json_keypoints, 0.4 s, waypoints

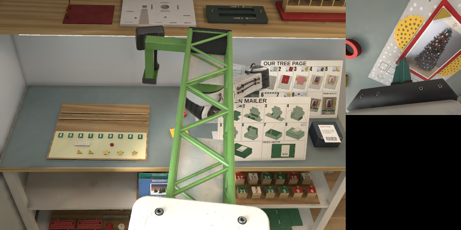R 834 -36 822, 0 0 -100, 81 -58 0, 0. Base. Camera -715 33 2225, 72 5 -69, 10 -99 3
{"arm": {"points": [834.6, -35.9, 942.3, 825.8, -30.3, 822.3, 842.1, -42.0, 822.2]}, "base": [0.0, 0.0, 0.000]}

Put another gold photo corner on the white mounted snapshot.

{"arm": {"points": [791.6, 27.8, 970.7, 770.3, 42.6, 850.8, 811.8, 12.8, 850.6]}, "base": [0.0, 0.1, 0.000]}
